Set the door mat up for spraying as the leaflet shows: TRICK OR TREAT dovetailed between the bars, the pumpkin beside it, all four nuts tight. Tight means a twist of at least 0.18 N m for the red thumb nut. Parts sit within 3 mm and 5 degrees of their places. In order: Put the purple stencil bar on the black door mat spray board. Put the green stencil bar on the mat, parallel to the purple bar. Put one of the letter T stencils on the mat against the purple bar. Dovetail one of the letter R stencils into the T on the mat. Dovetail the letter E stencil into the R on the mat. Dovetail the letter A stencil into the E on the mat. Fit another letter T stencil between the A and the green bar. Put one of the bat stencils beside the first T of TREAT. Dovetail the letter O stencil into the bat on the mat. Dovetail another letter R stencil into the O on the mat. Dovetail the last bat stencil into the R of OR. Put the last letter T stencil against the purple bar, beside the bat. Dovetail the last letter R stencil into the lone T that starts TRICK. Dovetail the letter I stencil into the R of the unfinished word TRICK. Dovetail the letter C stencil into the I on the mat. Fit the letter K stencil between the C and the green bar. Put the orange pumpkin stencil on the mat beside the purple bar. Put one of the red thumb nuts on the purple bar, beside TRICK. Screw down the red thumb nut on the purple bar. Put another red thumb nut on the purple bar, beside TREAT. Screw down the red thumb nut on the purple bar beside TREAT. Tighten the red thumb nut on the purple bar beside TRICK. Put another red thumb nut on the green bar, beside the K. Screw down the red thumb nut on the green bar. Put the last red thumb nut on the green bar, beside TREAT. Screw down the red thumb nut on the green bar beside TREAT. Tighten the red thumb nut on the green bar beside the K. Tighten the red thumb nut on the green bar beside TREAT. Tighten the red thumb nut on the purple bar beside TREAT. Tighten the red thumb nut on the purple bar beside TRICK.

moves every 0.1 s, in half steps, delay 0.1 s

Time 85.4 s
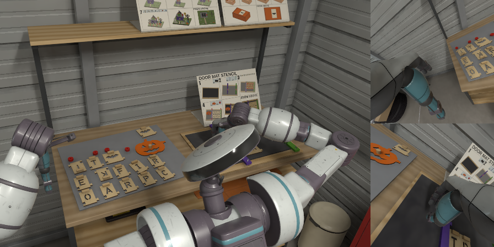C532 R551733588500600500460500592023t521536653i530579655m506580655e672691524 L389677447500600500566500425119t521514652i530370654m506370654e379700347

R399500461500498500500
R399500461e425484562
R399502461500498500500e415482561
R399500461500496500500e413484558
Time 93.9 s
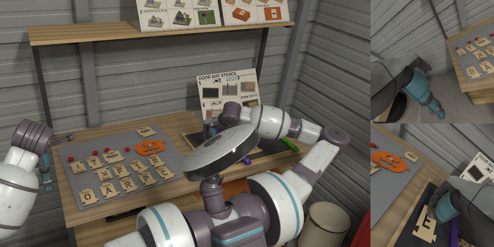C532 R544730585500600500456500590006t521545653i529572654m506572654e666689529 L389677447500600500566500425119t521514652i530370654m506370654e379700347

R602500541
R601502539499502498500
R601498539
R602500541
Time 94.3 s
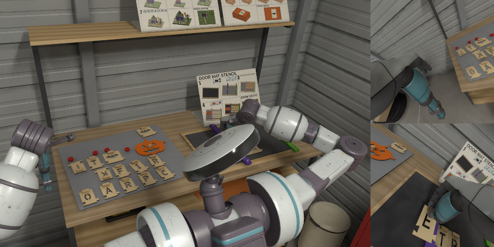C532 R567731594500600500457500591006t521545653i529572654m506572654e678692516 L389677447500600500566500425119t521514652i530370654m506370654e379700347

R604500540
R604498540502502499500
R603500538
R601502539
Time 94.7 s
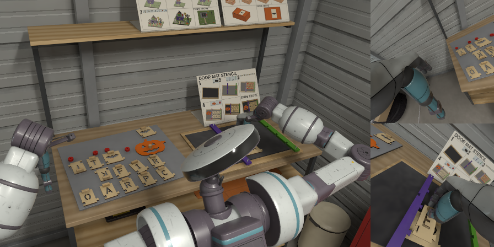C532 R589730603500600500458500591006t521545653i529572654m506572654e686695505 L389677447500600500566500425119t521514652i530370654m506370654e379700347

R590512536
R573534528500502500500
R549544519
R522544510
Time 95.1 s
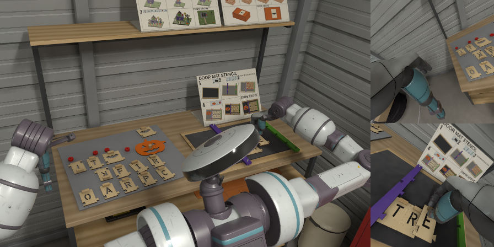C532 R609734610500600500459500591006t521545653i529572654m506572654e690695498 L389677447500600500566500425119t521514652i530370654m506370654e379700347

R504530502
R500514500
hold
hold
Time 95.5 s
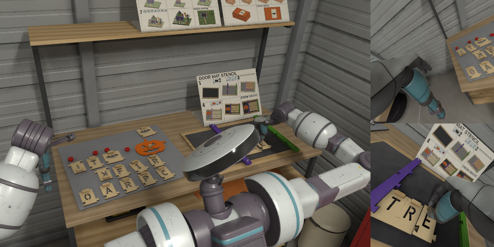C532 R612740611500600500459500591006t521545653i529572654m506572654e691696496 L389677447500600500566500425119t521514652i530370654m506370654e379700347

hold
R500500500500498500500
R500504500499496498500
R500506500
R498510501
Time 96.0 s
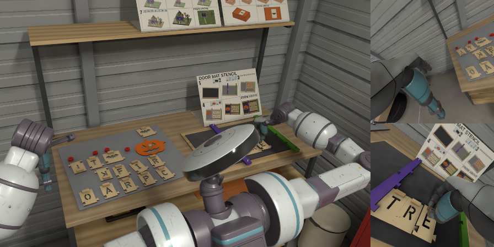C532 R612741611501600500458500591006t521545653i529572654m506572654e691696496 L389677447500600500566500425119t521514652i530370654m506370654e379700347

R498510501t502523491i500486495
R500508500500498500500
R500506500
R500506500
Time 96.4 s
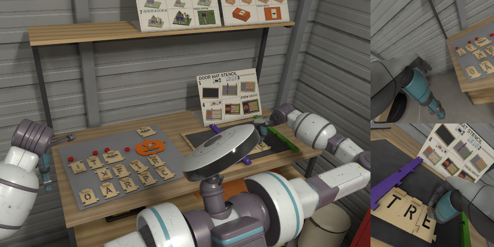C532 R612743611501600500457500590006t521545653i530572654m506572654e691696497 L389677447500600500566500425119t521514652i530370654m506370654e379700347

hold
hold
R500500500
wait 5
Rt501514496i500491497m500495498
Rt500502500i500499500m500499500
Rt500499500i500501500m500501500
hold
Rt500500499i500501499m500501499
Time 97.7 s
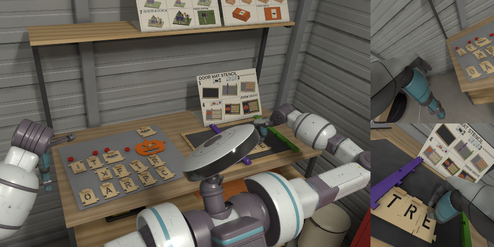C532 R612743611501600500457500590009t521543653i530573654m506573655e691696497 L389677447500600500566500425119t521514652i530370654m506370654e379700347

Rt500500499i500501500m500501500
Rt500497500i500504500m500504500
Rt500496500
Ri500502500
Ri500499500
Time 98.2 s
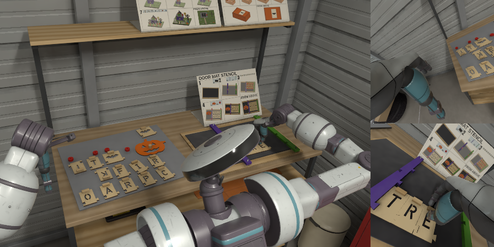C532 R612743611501600500457500590016t521541653i530577654m506577654e691696497 L389677447500600500566500425119t521514652i530370654m506370654e379700347

Ri500498500
R500498500t500501500
R500496500
R500494500t500499500i500501500
R499490498t500497501i500503501m500502500
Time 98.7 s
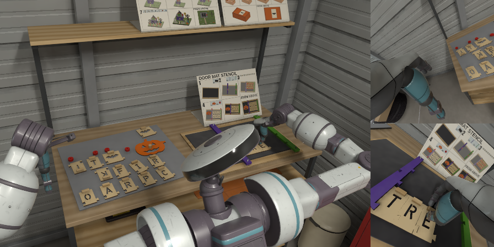C532 R612743611501600500457500590016t521540653i530576654m506578654e691696497 L389677447500600500566500425119t521514652i530370654m506370654e379700347

R497476499
R487464494t500497500i500503500
R466458483i500502500
R442462470
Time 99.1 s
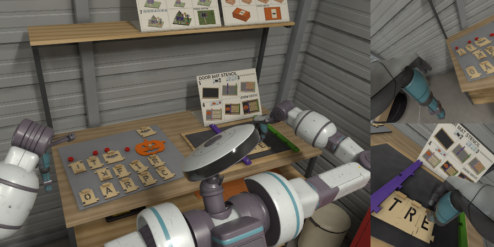C532 R610737610501600500457500590022t521537653i530579654m506580654e690696497 L389677447500600500566500425119t521514652i530370654m506370654e379700347

R418478458
R405494452500498500500
R401500450
R401502450
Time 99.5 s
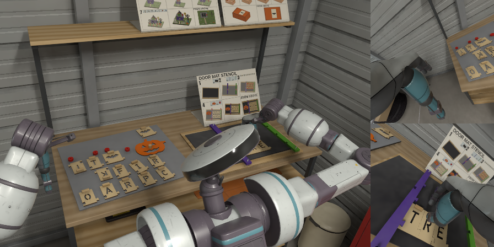C532 R592733601501600501456500590023t521536653i530580655m506580654e688695501 L389677447500600500566500425119t521514652i530370654m506370654e379700347

R401502450
R401500450
R401500450498498501500e464494552
R401500450e460490557
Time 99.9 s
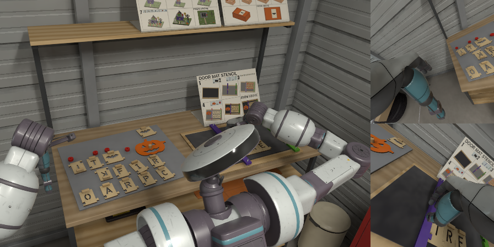C532 R570733590501600501456500590023t521536653i530580655m506580654e682695511 L389677447500600500566500425119t521514652i530370654m506370654e379700347

R401500450500498500500
R401500450
R403500452
R401500450e431490568
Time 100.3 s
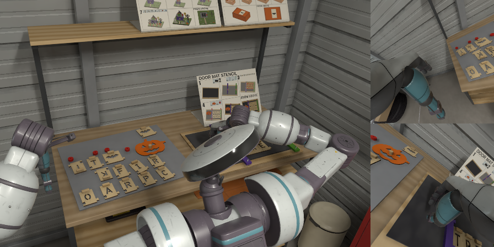C532 R548733579501600500455500589023t521536653i530580655m506580654e672694524 L389677447500600500566500425119t521514652i530370654m506370654e379700347

R401500450500498500500e424486568
R401500450
R401502450
R401502450e406494565
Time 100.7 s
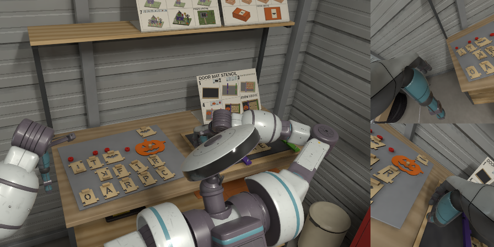C532 R527733569501600500455500589023t521536653i530580655m506580654e656692538 L389677447500600500566500425119t521514652i530370654m506370654e379700347

R403500452e398488560
R401500450500498500500e395486555
R401500450e392488550
R401500450e384492545
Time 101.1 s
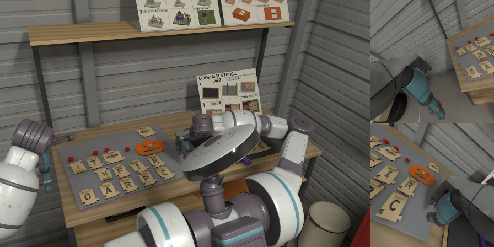C532 R505733558501600500454500589023t521536653i530580655m506580654e634690552 L389677447500600500566500425119t521514652i530370654m506370654e379700347

R401500450e383490539
R401498450501498502500e382488530
R401498450e381490524
R403500449e379492517
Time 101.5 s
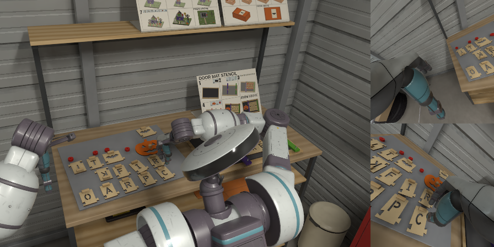C532 R484733547501600501453500588023t521536653i530580655m506580654e609687560 L389677447500600500566500425119t521514652i530370654m506370654e379700347

R401502450e378496511
R401500450500498500500e381496505
R401502450e381494498
R401498450e384492491
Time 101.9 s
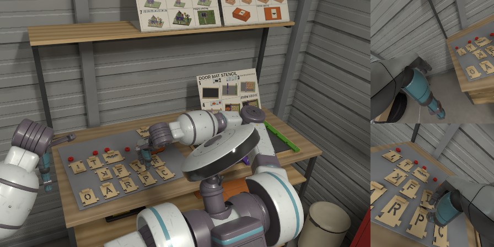C532 R462733536501600500453500588023t521536653i530580655m506580654e582686563 L389677447500600500566500425119t521514652i530370654m506370654e379700347

R403500449e388496486
R403500449e392498481
R401502450501498502500e393494474
R404502451e397496469
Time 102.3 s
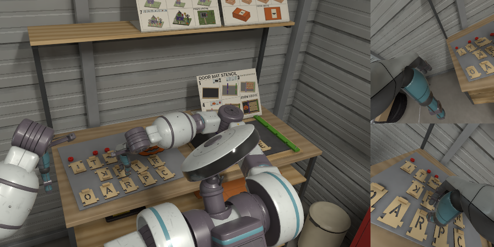C532 R441733526502600500452501588023t521536653i530580655m506580654e556685559 L389677447500600500566500425119t521514652i530370654m506370654e379700347

R411508454e409500469
R428516462
R460526480
R485528495
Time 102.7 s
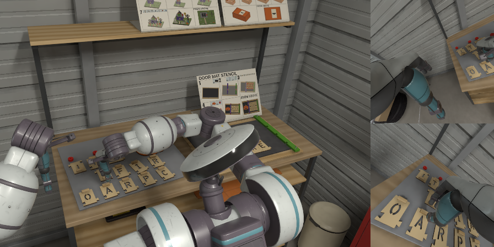C532 R423736517502600501452500588023t521536653i530580655m506580654e536684553 L389677447500600500566500425119t521514652i530370654m506370654e379700347

R498516501
hold
hold
hold
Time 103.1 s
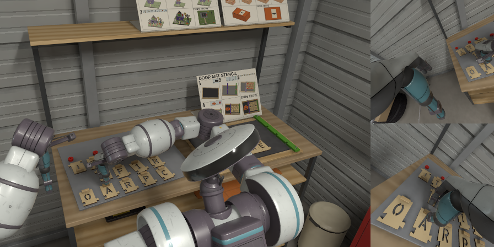C532 R423739517501600501452500588023t521536653i530580655m506580654e534687552 L389677447500600500566500425119t521514652i530370654m506370654e379700347

R500514500498500501500
R500530500
R501536502
R500532500
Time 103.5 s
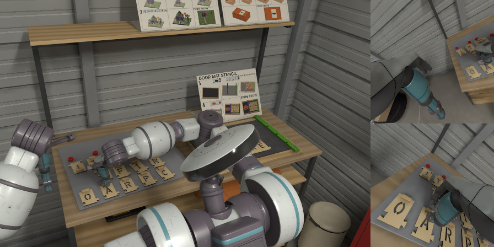C532 R423743516500600500452500588023t521536653i530580655m506580654e534689552 L389677447500600500566500425119t521514652i530370654m506370654e379700347

R500518500e500504500
hold
R500504500t501500501
Ri500499500m500498500
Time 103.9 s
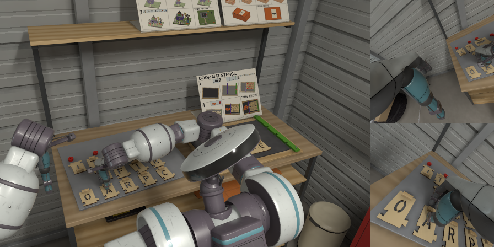C532 R423746516500600500452500588022t521537653i530580655m506580654e534691552 L389677447500600500566500425119t521514652i530370654m506370654e379700347

Rt501503501i500495500m500495500
Rt501505500
Rt500505500i500495500m500495500
Rt500506500i500495500m500495500
Rt500506500i500499500m500499500
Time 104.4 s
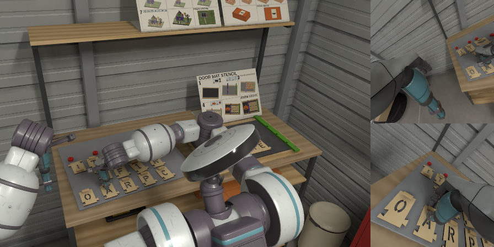C532 R423745516500600500452501588016t521539654i530575655m506575655e534691552 L389677447500600500566500425119t521514652i530370654m506370654e379700347

Rt501507500m500501500
Rt501509499
Rt501509499
Ri500499500m500498500
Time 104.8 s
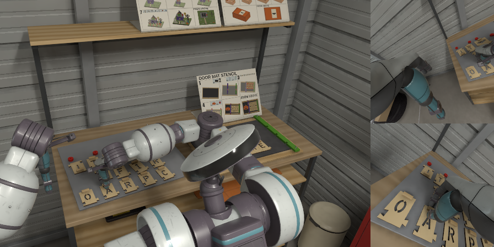C532 R423745516500600499452501588012t521543654i530575655m506575655e534691552 L389677447500600500566500425119t521514652i530370654m506370654e379700347

Rt501511496i500492498m500495498
Rt502520492i499486495m500492496
R499504503t503527489i499482493m501490495
R499490503m501491496
R501470502
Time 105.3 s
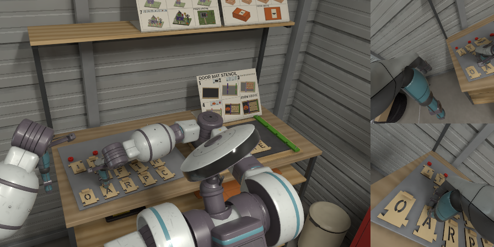C532 R423745516500600500452501588006t521547653i529573654m506574654e534691552 L389677447500600500566500425119t521514652i530370654m506370654e379700347

R509444504
R522430510e522456505
R548442525
R575466538500502500500
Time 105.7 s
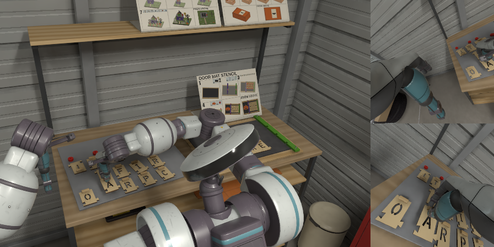C532 R425735518500600500452500588006t521547653i529573654m506574654e537685553 L389677447500600500566500425119t521514652i530370654m506370654e379700347

R592488547e597498532
R597496551e608500530
R599500550e612504525
R599500550e613508520
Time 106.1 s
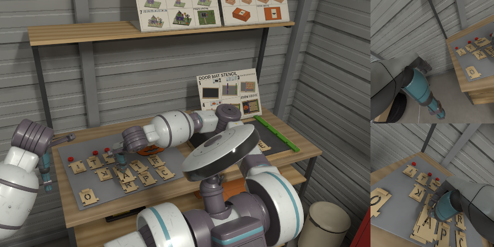C532 R446731528499600500453499588006t521547653i529573654m506574654e563684561 L389677447500600500566500425119t521514652i530370654m506370654e379700347

R599502550499502498500e613504513
R599502550
R599500550
R599500550e619510495
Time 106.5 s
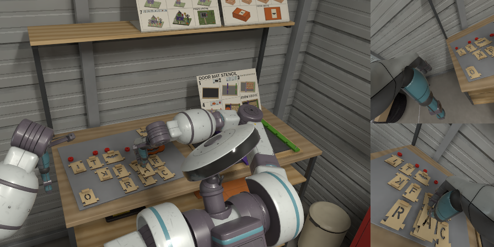C532 R465731537499600500453500588006t521547653i529573654m506574654e582685562 L389677447500600500566500425119t521514652i530370654m506370654e379700347

R599498550502502499500e619504488
R599500550e620506481
R599500550499502498500e623508474
R599500550e618508467
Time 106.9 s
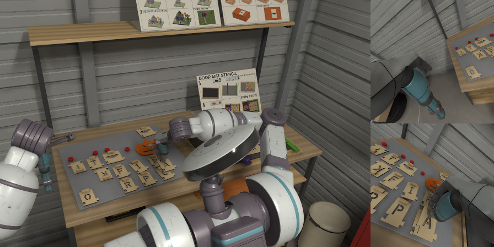C532 R486731548499600501454499589006t521547653i529573654m506574654e608687560 L389677447500600500566500425119t521514652i530370654m506370654e379700347

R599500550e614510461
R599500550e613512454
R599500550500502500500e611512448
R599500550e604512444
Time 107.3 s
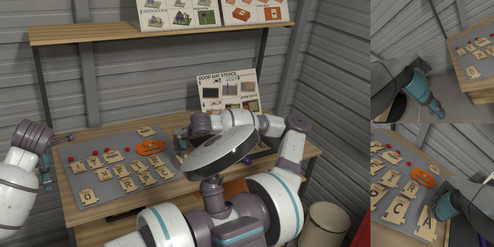C532 R508731559500600500454500589006t521547653i529573654m506574654e634689551 L389677447500600500566500425119t521514652i530370654m506370654e379700347

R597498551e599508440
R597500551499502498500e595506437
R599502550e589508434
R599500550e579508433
